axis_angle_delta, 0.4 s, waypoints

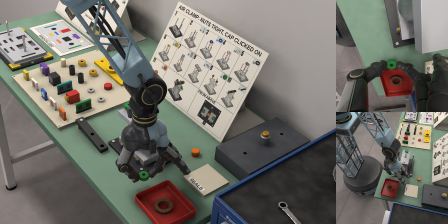R 556 -314 53, 0 0 -100, 97 -25 0, 22, tips 0 -25 175, 30 109 169, 0 20 177, -30 108 170. Base. Camera -7 -1116 981, 50 63 -60, 80 -60 4

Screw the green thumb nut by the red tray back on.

position: 0.3 0.4 10.6; rotation: 0.01 0.01 1.00 20.8; gripper: 0.7; thumb: 0.0 1.1 -0.4; index: 0.0 -1.0 0.6; middle: 0.0 -1.5 -0.6; ring: 0.0 -0.5 0.3
base: 0.0 0.0 0.0
